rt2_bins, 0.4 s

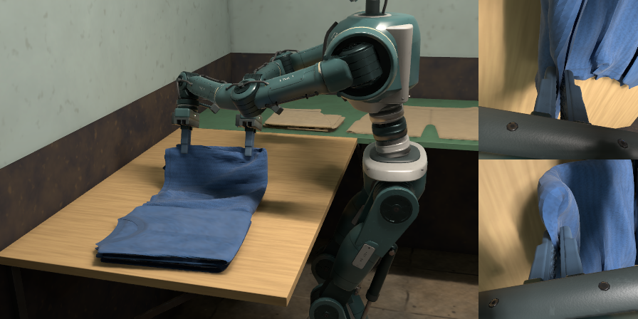R 372 57 922, 1 41 -91, 0 91 41, 7. L 570 64 923, -1 38 -92, -1 92 38, 7. Base. Camera -5 1714 1489, 23 -92 -33, -97 -23 -3

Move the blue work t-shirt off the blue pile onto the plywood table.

0 128 128 128 128 128 128 242 128 128 128 128 128 128 242 127 108 128
